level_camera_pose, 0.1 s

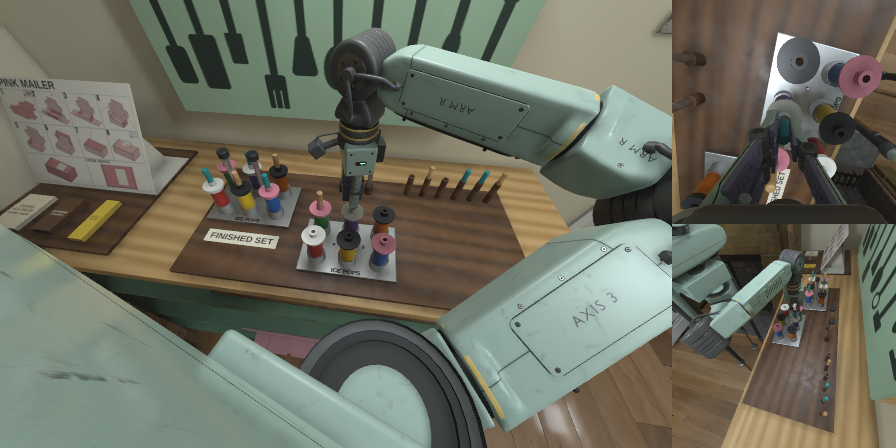R 37 350 347, 0 100 0, 9 0 -100, 11. Base. Head 26 52. Camera 514, 0 79 62, 100 0 0
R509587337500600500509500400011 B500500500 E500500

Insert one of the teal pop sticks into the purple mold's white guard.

R510589337500600500509500400000
